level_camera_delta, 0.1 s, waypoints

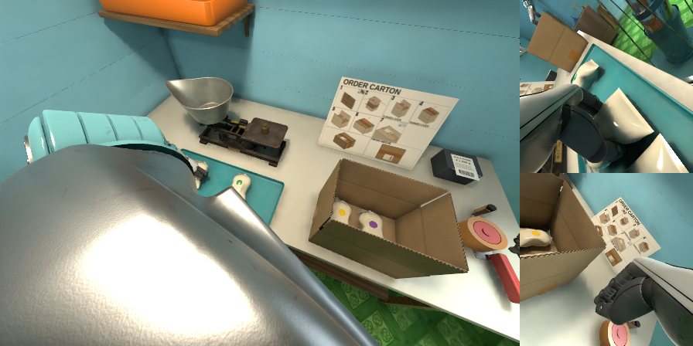R 562 401 70, 0 100 0, -4 0 100, 0, tips 13 39 123, 22 48 125, 4 50 125. L -268 618 408, 8 98 20, -93 0 37, 41, tips 16 -18 124, 21 -73 125, 4 -74 125. Base. Head 49 56. Camera 641, 0 83 56, 100 0 0

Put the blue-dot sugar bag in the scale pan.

R500500500500500501500t500502499i500502500m500500500 L500411505499487498482t501484497i499511498m500507498 B500500500 E497500
